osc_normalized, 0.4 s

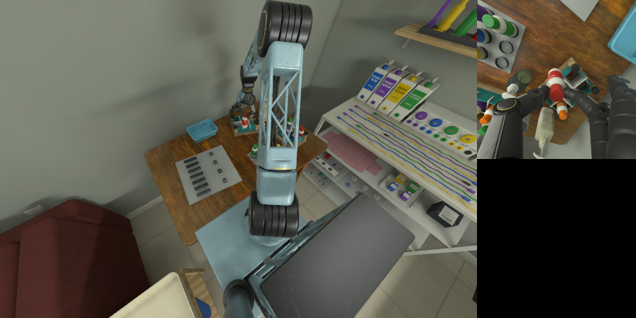R 691 -361 228, 3 2 -100, 92 40 3, 19, tips 0 -22 175, 30 99 175, 0 20 177, -30 99 175. Camera -1 163 948, 47 -32 -82, -56 -83 0

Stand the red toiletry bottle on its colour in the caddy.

[0.375, 0.024, -0.085, -0.003, 0.006, 0.022, 0.95, 0.000, 0.000, 0.000, 0.000, 0.000, 0.000, 0.000, 0.000, 0.000, 0.000, 0.000, 0.000]
